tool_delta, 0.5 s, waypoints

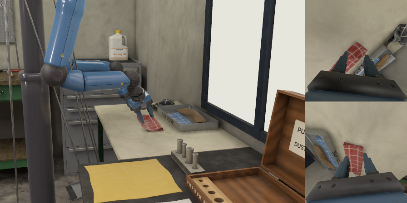R -23 417 1476, 28 86 43, -83 44 -34, 42. L -82 419 1708, 45 88 12, 64 -41 65, 48. Base. Camera 1289, 0 23 97, 100 -1 0

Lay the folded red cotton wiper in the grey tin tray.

R492488499499519561506 L493510497509514463500 B500500500
